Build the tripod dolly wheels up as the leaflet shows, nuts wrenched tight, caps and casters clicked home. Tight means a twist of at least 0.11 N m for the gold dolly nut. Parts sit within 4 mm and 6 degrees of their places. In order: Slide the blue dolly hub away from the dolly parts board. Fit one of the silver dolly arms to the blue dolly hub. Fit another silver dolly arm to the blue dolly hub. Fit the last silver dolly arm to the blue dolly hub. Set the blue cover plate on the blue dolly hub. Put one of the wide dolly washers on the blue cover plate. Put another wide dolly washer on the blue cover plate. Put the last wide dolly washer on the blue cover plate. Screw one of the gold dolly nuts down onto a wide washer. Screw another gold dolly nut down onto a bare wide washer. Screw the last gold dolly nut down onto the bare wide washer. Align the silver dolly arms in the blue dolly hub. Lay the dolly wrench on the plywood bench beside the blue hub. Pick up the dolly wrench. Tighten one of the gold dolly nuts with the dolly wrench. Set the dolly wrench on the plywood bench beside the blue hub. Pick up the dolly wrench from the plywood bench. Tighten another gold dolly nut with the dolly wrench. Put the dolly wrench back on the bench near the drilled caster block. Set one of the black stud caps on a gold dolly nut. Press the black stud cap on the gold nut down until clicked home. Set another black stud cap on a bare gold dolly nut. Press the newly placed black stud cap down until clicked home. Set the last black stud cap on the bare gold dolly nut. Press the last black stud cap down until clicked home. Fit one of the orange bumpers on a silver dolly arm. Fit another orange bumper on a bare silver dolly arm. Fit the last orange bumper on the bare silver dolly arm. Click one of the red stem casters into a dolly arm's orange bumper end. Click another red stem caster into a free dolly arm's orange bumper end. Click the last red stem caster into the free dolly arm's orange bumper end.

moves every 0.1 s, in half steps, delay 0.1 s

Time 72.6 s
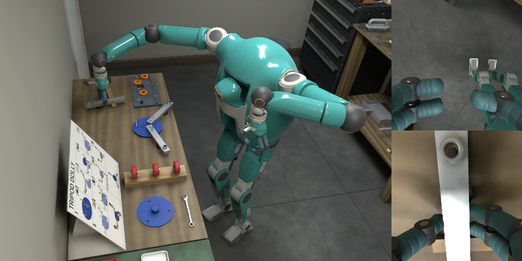C541 R400789632500600500464500593022t500480645i512519646m488519646e458717678 L564741506500600500439500579026t500523629i512479631m488479631e636689489

R503432497e502462507
R509416490498502499500
R530426465498510499500
R553452439501518498500
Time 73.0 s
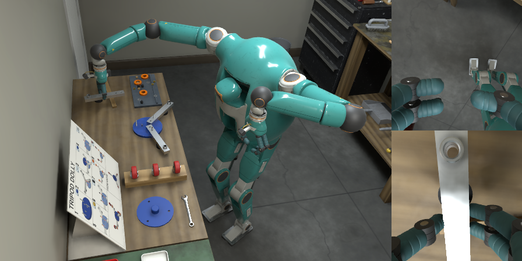C541 R401776631499600500465500594022t500480645i512519646m488519646e459711679 L564741506500600500439500579026t500523629i512479631m488479631e636689489

R565476422503522499500
R568490417501526498500
R570500417500526500500
R570502419500526500500
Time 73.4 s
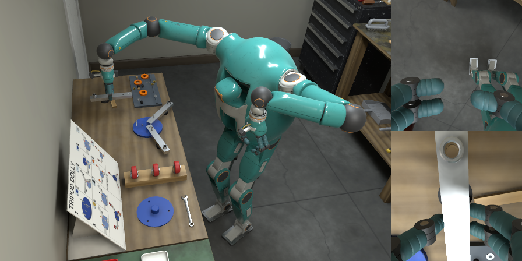C541 R414770616500600500480500598022t500480645i512519646m488519646e458708676 L564742506500600500439500579026t500523629i512479631m488479631e636689489

R565510422501524498500
R555518432501522498500
R537528457498514499500
R519530481498506499500
